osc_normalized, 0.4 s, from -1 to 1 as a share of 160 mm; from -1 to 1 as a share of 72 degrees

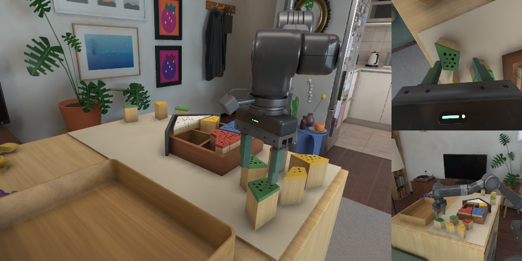R 776 35 115, -1 0 -100, -57 -82 1, 64. Base. Camera 1226 74 354, -87 -34 -35, -37 93 2

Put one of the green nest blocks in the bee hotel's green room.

[0.084, 0.041, -0.062, -0.001, 0.000, 0.062, -0.17, 0.000, 0.000, 0.000]
